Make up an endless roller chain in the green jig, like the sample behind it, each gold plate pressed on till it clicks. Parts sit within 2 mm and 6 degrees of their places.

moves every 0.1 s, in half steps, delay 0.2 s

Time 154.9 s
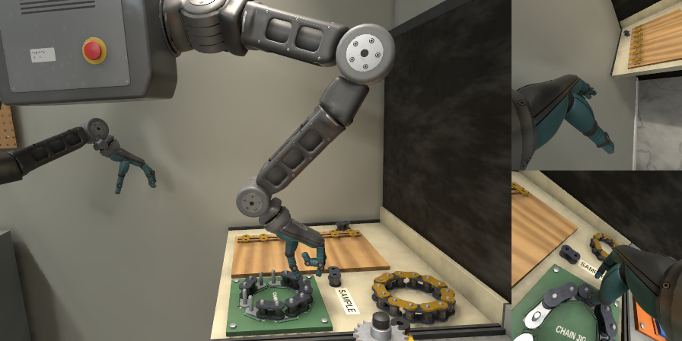C511 R526596437504600501600496500019t515523625i515571626m507543573r490540566e552482413 L397563531500600500421500439096t515512623i521394624m504394625r487393622e327532445

R569502574499510502500
R562506565500510500500
R545516545
R527524527500504500500
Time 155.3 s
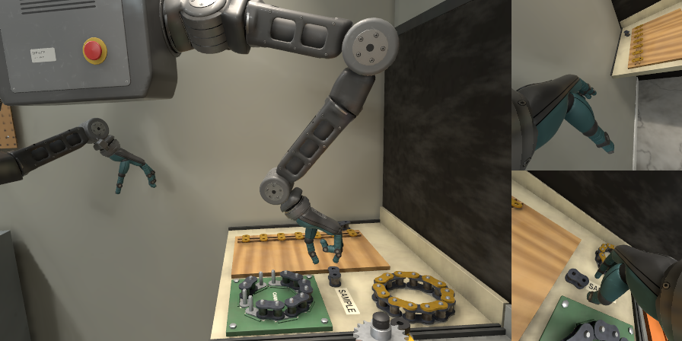C511 R540595452503600501600497493019t515523625i515571626m507543574r490540566e556476421 L397563531500600500421500439096t515512623i521394624m504394625r487393622e327532445

R511524512
R503516505
R500508500
hold
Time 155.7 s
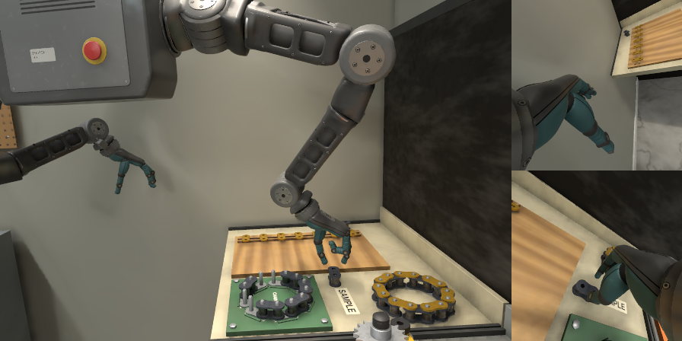C511 R545600458503600500599497490019t515523625i515571626m507543574r490540566e555479421 L397563531500600500421500439096t515512623i521394624m504394625r487393622e327532445

hold
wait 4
R500512500498500499500
R500524500
R498532499
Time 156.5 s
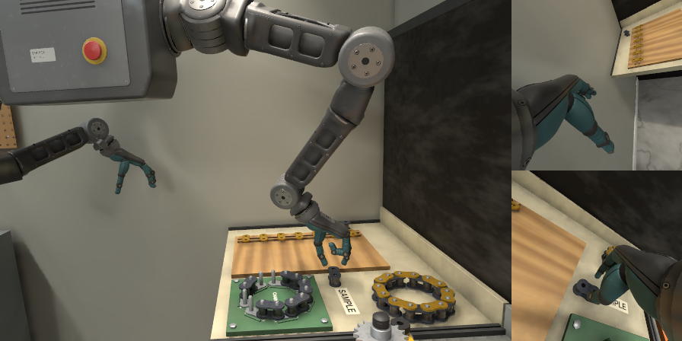C511 R545600457503600501599497490019t515523625i515571626m507543574r490540566e554481420 L397563531500600500421500439096t515512623i521394624m504394625r487393622e327532445

R501532498
R500530500
R500526500t500502500i500498500e488524498
R500520500t501507499i501494499m500500499r500500499e493518502
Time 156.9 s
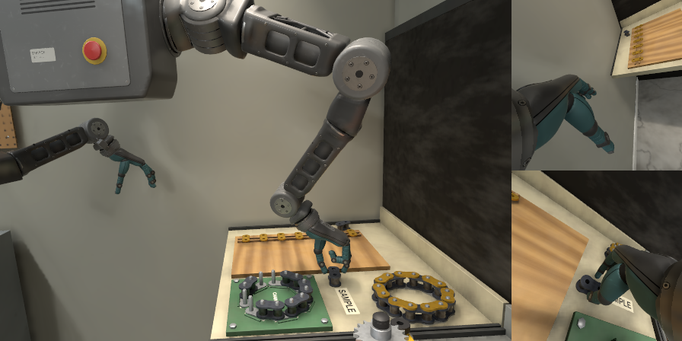C511 R545607457503600500599497490019t515523625i515571626m507543574r490540566e551487418 L397563531500600500421500439096t515512623i521394624m504394625r487393622e327532445

R500512500t500505500i500495500m500500501r500500501
R500504500t500507500i501493500m500500501
Rt500504499i500496499m499500500r500500499
Rt500511497i501491497m500500497r500500497
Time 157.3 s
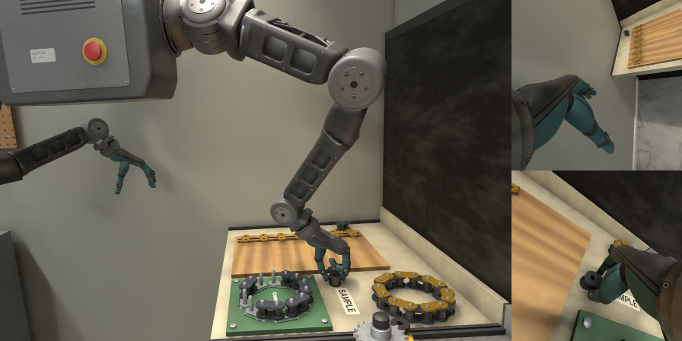C511 R545611457503600500599497490013t516527624i516566625m507543574r490540565e550491417 L397563531500600500421500439096t515512623i521394624m504394625r487393622e327532445

Rt501511497i501490497
Rt500506499i500496499m500500497r500500497
R500498500t500503500i500496500m500500497r500500497
R500490500t501505499i501495499m500500497
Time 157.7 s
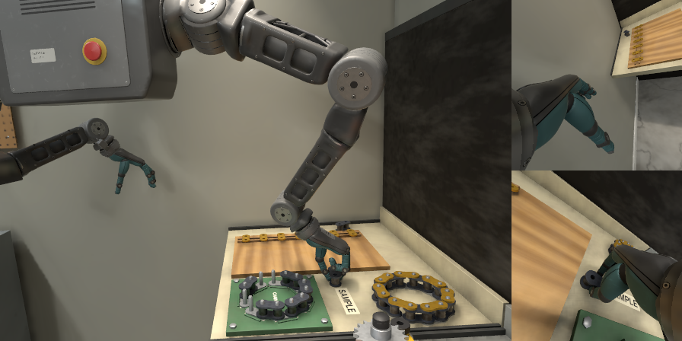C511 R545611457503600500599497490002t515534623i516559624m506543572r490540564e550491417 L397563531500600500421500439096t515512623i521394624m504394625r487393622e327532445

R500474500t501506498i501493498m500500497r500500497
R500448500t501509498i502492498m500500497
R498430499i501491497m500500497r500501497
R486436491500496500500t501510497m500500497
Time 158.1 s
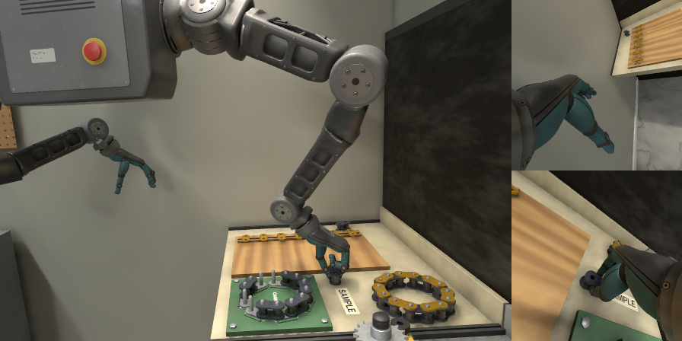C511 R545608457503600500599497490001t516535623i516559624m507544569r490541560e551488418 L397563531500600500421500439096t515512623i521394624m504394625r487393622e327532445

R466452481500490500500i501490497m500500497r500501498
R440474465498482499500m500501498r500501498
R420490454498476499500
R400500444500472500500
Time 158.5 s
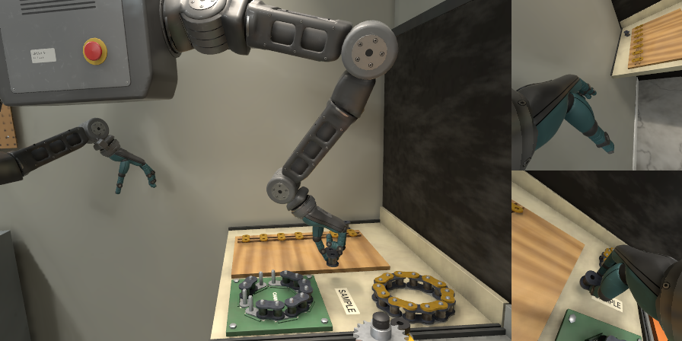C511 R542596455503600500600497494001t515535623i516559624m507544565r490542557e556476422 L397563531500600500421500439096t515512623i521394624m504394625r487393622e327532445

R393502440500470500500
R390502437500470500500
R392500437500468500500
R395500440500468500500
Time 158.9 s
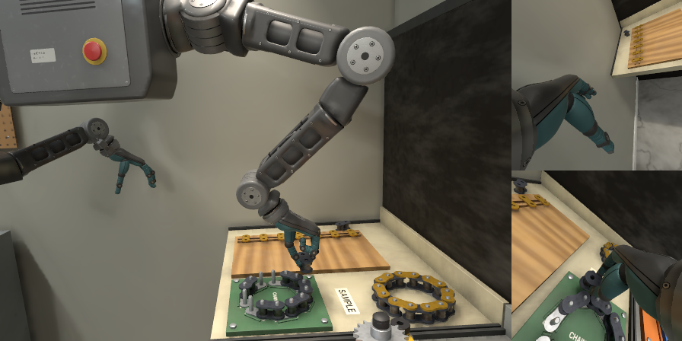C511 R522594444504600500599496514001t515535623i516558625m507545564r490542556e552483414 L397563531500600500421500439096t515512623i521394624m504394625r487393622e327532445

R402500445500470500500e456540459
R420504454500476500500
R441508467500484500500
R467510479499490502500
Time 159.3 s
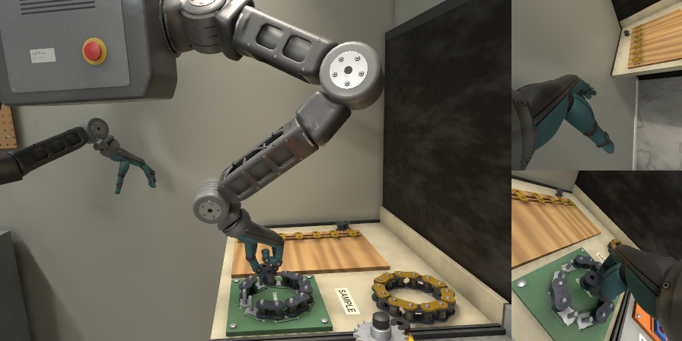C511 R499594431505600501593495536001t515535623i516558625m507545564r490542556e542492403 L397563531500600500421500439096t515512623i521394624m504394625r487393622e327532445

R486508491
R496506499
R500502500
hold
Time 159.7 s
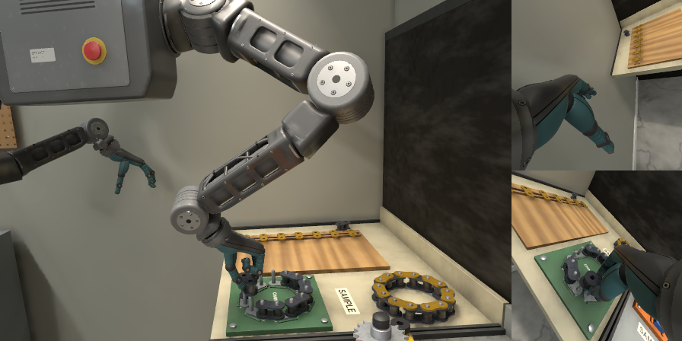C511 R491596426504600501590496544001t515535623i516558625m507545564r490542556e537496399 L397563531500600500421500439096t515512623i521394624m504394625r487393622e327532445

hold
hold
hold
hold
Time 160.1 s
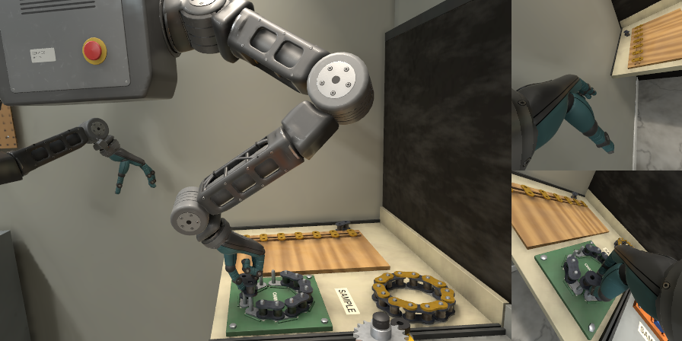C511 R491597426504600501590496544001t515535623i516558625m507545564r490542556e537496399 L397563531500600500421500439096t515512623i521394624m504394625r487393622e327532445

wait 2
R498504499503502499500
R496508499503504499500
R496508499
R500506500
R504504501
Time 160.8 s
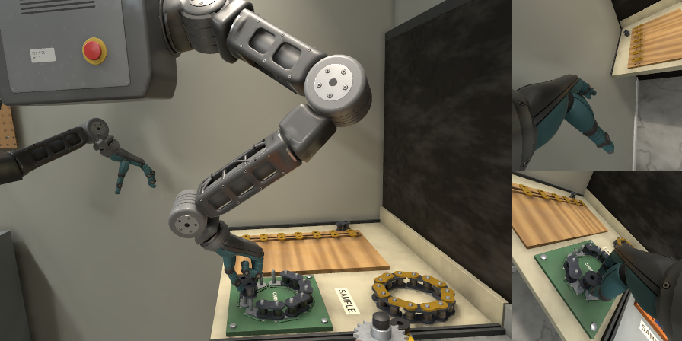C511 R490598426504600502590495542001t515535623i516558625m507545564r490542556e536497399 L397563531500600500421500439096t515512623i521394624m504394625r487393622e327532445

R504504501
R502506501
R498510499
R498516499
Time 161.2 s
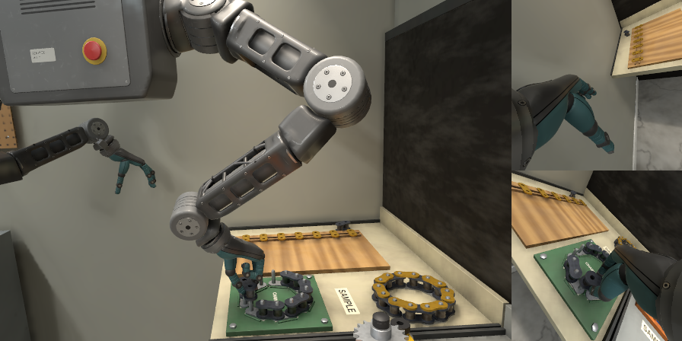C511 R491599426504600502590495542001t515535623i516558625m507545564r490542556e536498399 L397563531500600500421500439096t515512623i521394624m504394625r487393622e327532445

R500522500
R500524500
R500524500
R500518500
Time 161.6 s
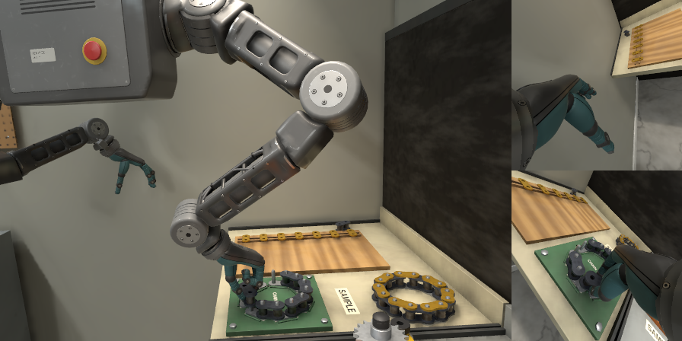C511 R490603426504600502590495542001t515535623i516558625m507545564r490542556e534499398 L397563531500600500421500439096t515512623i521394624m504394625r487393622e327532445

R500512500t501507498i501493497m500500499r500501500
Rt500502499i500498499r500501500
R500502500t500499500i500501500m500500501r500499500
Rt500497500i500503500m500500501r500499500
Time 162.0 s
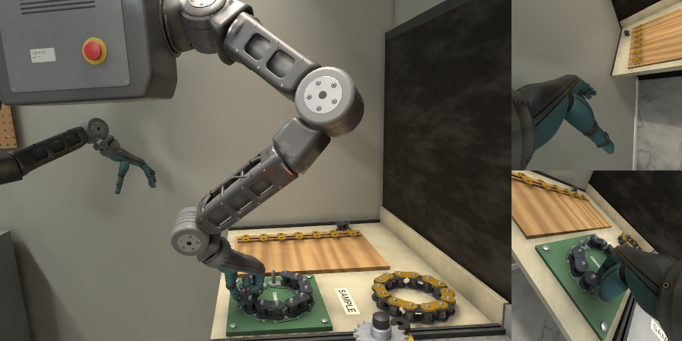C511 R490607426504600502590495542002t515535623i516558624m507545563r490543556e532502398 L397563531500600500421500439096t515512623i521394624m504394625r487393622e327532445

Rt500495500i500505500
Rt500488501i499511501m500501503r500499504
Rt500486501i499509501m500501504r500498506
Rt500491501m500500505r500499508
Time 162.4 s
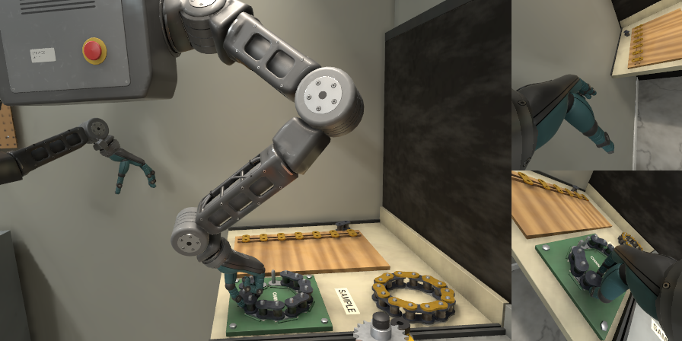C511 R490607426504600502590495542007t515532623i516563624m507545564r490542556e532502398 L397563531500600500421500439096t515512623i521394624m504394625r487393622e327532445

Rt500498501m500498506
Rr500500504
R500498500t500502500m500499504
R500486500
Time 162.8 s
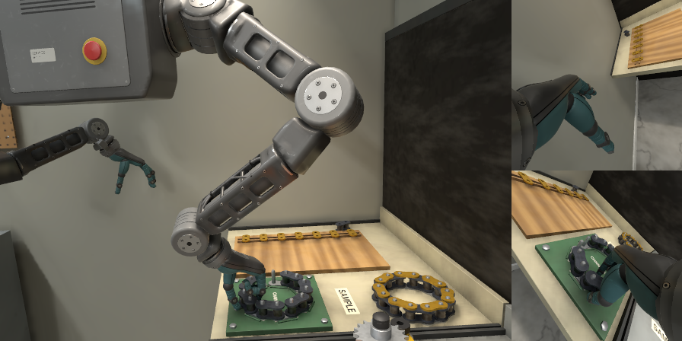C511 R490607426504600502590495542021t515521624i515570625m507544571r490541564e532502398 L397563531500600500421500439096t515512623i521394624m504394625r487393622e327532445

R500472500
R503456505500498500500
R509446513500494500500
R522456532498488499500m499500501
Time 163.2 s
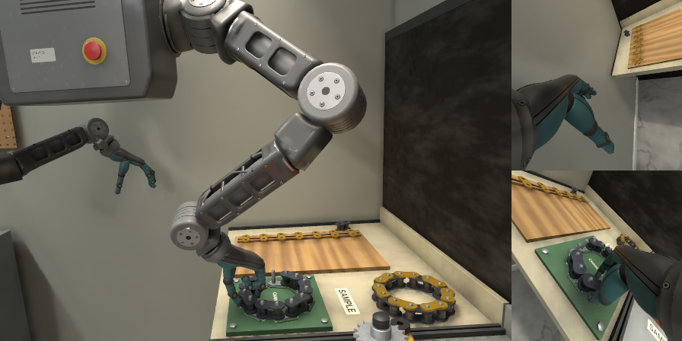C511 R490603426504600502590495542019t515523624i515570625m507543573r490540566e533500398 L397563531500600500421500439096t515512623i521394624m504394625r487393622e327532445

R536476553496480499500e543474543
R551492579495470496500
R564498597493462496500
R569500603493458496500
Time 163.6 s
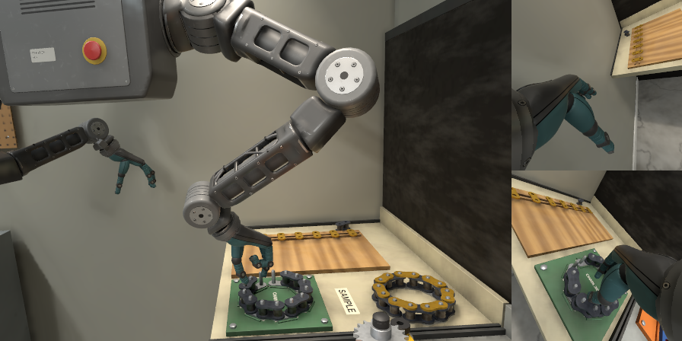C511 R496595434505600501585496553019t515523624i515570625m506543574r490540566e541494403 L397563531500600500421500439096t515512623i521394624m504394625r487393622e327532445

R570500605494456494500
R570500605494456494500
R570500605495458494500
R570500605495458494500
